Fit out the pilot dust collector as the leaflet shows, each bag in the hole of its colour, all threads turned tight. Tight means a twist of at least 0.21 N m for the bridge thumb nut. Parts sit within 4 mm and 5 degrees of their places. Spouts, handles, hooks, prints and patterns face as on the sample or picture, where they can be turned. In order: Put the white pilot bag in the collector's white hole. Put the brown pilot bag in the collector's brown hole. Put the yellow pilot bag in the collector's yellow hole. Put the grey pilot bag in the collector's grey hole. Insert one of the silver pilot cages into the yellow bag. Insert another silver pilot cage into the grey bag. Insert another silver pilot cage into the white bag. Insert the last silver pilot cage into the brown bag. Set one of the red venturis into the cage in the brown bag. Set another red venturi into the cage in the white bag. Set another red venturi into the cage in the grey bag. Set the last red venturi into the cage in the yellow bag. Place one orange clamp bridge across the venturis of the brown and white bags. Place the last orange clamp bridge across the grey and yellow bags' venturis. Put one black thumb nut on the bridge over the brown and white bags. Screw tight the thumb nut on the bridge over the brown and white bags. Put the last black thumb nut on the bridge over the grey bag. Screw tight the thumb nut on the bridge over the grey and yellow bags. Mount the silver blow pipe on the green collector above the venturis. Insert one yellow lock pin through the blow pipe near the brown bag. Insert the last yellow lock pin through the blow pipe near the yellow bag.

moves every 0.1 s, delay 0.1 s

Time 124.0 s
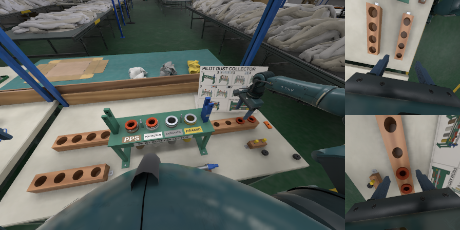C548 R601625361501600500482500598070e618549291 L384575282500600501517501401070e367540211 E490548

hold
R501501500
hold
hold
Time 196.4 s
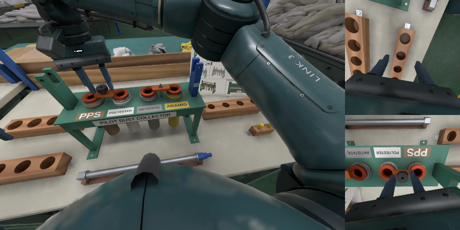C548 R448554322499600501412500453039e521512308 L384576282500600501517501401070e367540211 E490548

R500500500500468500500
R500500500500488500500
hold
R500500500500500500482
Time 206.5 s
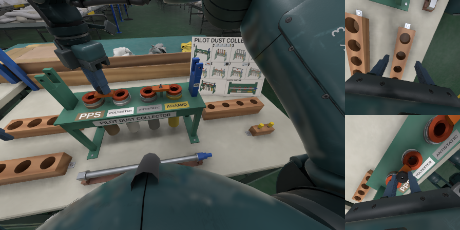C548 R448554322499600501582501443029e520497299 L384576282500600501517501401070e367540211 E490548

R500499500500558500500
R499499500500543500500
R500499500500520500500
R500499500500505500500
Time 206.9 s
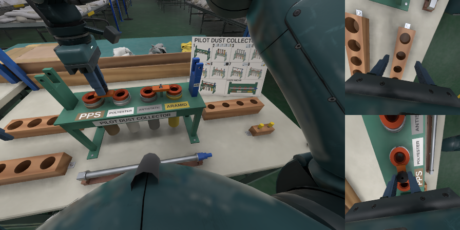C548 R448554322499600501520501402029e519494296 L384576282500600501517501401070e367540211 E490548

hold
R500499500500500500510
hold
hold
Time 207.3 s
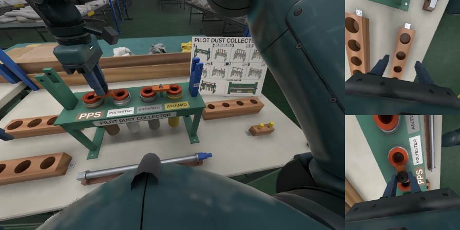C548 R448554322499600501515501401034e519494296 L384576282500600501517501401070e367540211 E490548

hold
hold
R500501500500485500500
R500501500500463500500
R500500500500448500500e501507506
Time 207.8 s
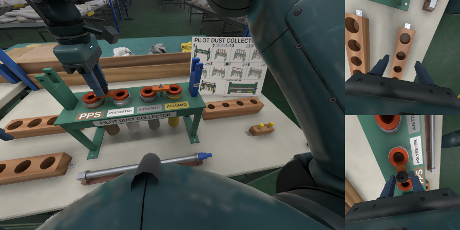C548 R448554322499600501523501403039e519494296 L384576282500600501517501401070e367540211 E490548

R500499500500443500500
R500500500500443500500
R500500501500442500500
R500500501500443500500
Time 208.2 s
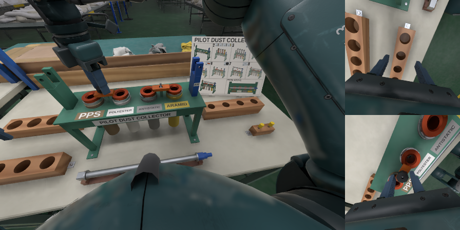C548 R448554322499600500585501448039e520497299 L384576282500600501517501401070e367540211 E490548

R500500500500443500500
R500500499500443500500
R500500499500443500500
R500500500500443500500e502504503
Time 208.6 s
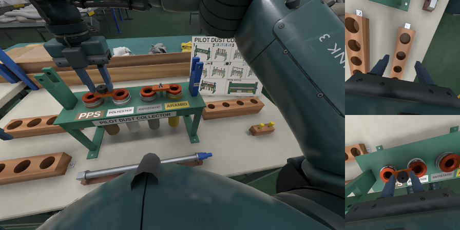C548 R448554322500600500596500528039e521501302 L384576282500600501517501401070e367540211 E490548

R500500501500443501500
R500500500500443500500
R500500500500442500500
R500500500500442500500
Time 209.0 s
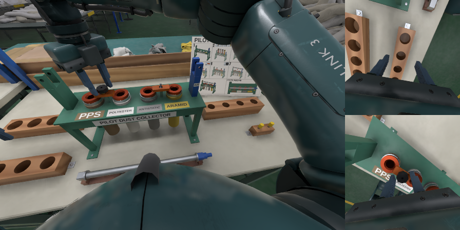C548 R448554322500600500543500590039e521504304 L384576282500600501517501401070e367540211 E490548

R501500500500443500500
R500501500500443500500
R500500500500442501500
R500500500500443500500
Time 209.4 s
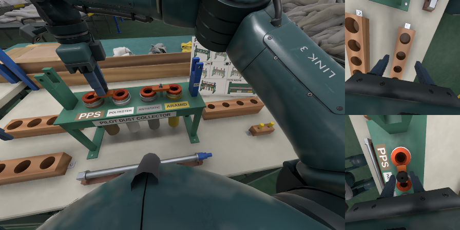C548 R448554322500600501462499593039e521507306 L384576282500600501517501401070e367540211 E490548

R500500500500443500500
R499500500500443500500
R500500500500442500500e500503501
R500500500500442500500
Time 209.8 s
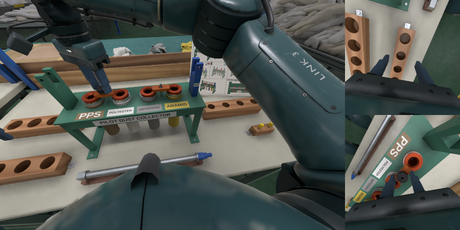C548 R448554322499600501406499534039e521510307 L384576282500600501517501401070e367540211 E490548

R500500500500443500500
R500500500500443500500
R500500500500442500500
R500500500500457500500
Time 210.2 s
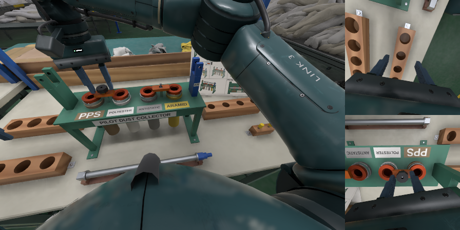C548 R448554322499600501412500452039e521512308 L384576282500600501517501401070e367540211 E490548

R500500500500480500500
hold
R500500500500500500482
hold
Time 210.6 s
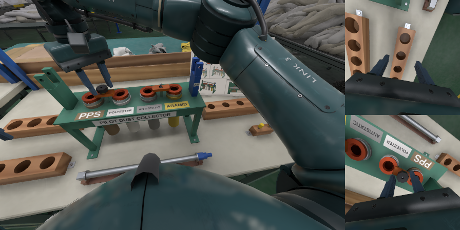C548 R448554322499600500437500423039e521513308 L384576282500600501517501401070e367540211 E490548

hold
hold
hold
R500500500500515500500
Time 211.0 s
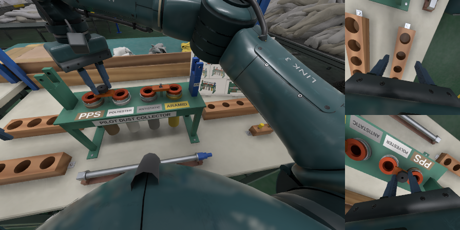C548 R448554322499600500437500423029e521513308 L384576282500600501517501401070e367540211 E490548

R500500500500537500500
R500500500500552500500
R500500500500557500500
R500500500500557500500
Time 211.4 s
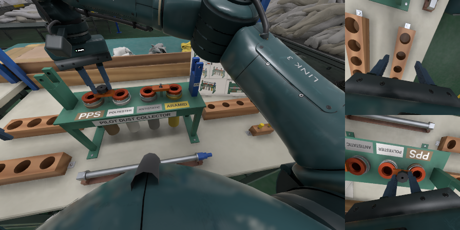C548 R448554322499600501409499458029e521512308 L384576282500600501517501401070e367540211 E490548

R500500500500558500500
R500500500500557500500e500491497
R500500500500558500500
R500500500500558500500
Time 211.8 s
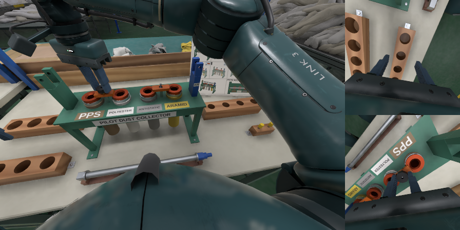C548 R448554322499600501408499539029e521509307 L384576282500600501517501401070e367540211 E490548

R500500500499558500500
R499500500499558500500
R499500500499557500500
R499500500499558500500
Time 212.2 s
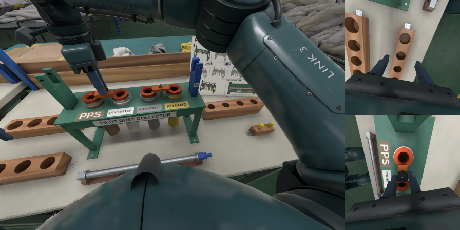C548 R448554322499600501467499594029e522507306 L384576282500600501517501401070e367540211 E490548

R499500500499558500500
R499500500499557500500
R499500500499557500500
R499500501500558500500e499490493
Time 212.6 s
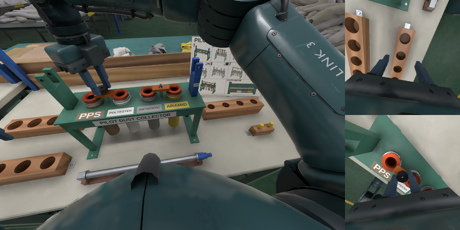C548 R448554322500600501548499588029e521504305 L384576282500600501517501401070e367540211 E490548

R499500501500558500500
R499500501500557501500
R499500501500558501500
R499500501500558500500
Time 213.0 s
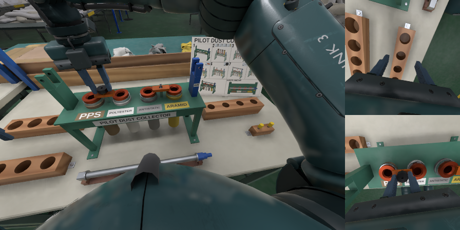C548 R448554322500600501597500523029e521501302 L384576282500600501517501401070e367540211 E490548

R499500501500557500500
R499500501500557500500
R500500501500558500500
R500500501500558500500
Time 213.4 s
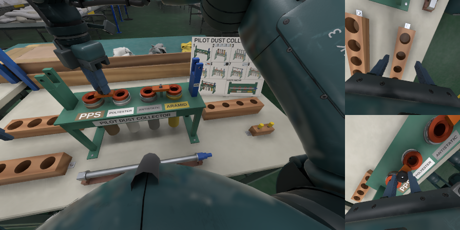C548 R448554322500600500583500443029e520498299 L384576282500600501517501401070e367540211 E490548

R500500501500558500500e496490489
R500500500500544500500
R500500500500500500500
hold
